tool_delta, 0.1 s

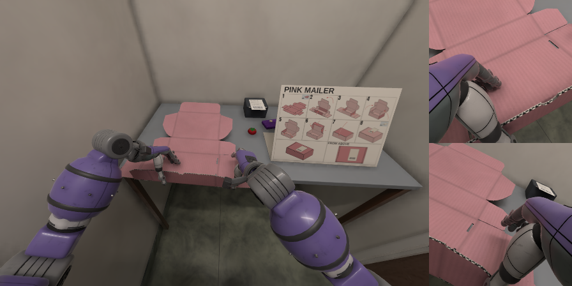R 70 421 302, -19 95 25, 10 -23 97, 96, tips 15 -12 123, 21 106 124, 4 106 125, -13 107 122. L -163 444 316, 30 93 -23, -21 -17 -96, 93, tips 15 7 124, 21 -99 126, 4 -103 125, -12 -102 122. Base. Head 4 44. Camera 476, 0 69 72, 100 0 0

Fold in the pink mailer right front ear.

R513543516501500500500t500500500i500500500m501500500r500500500 L490497519492502495498t500498500i500496499m499500501r480488496 B500500500
